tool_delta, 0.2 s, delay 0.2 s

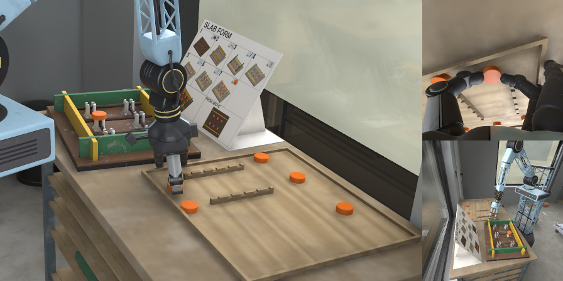R -38 739 1478, 14 99 7, -14 -5 99, 32, tips 0 -29 158, 30 110 168, 0 26 159, -30 109 169. Camera 1556, 2 39 92, 100 -6 0

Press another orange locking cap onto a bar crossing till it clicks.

R496500470500500500485t500523487i500490506m500466480r500495503
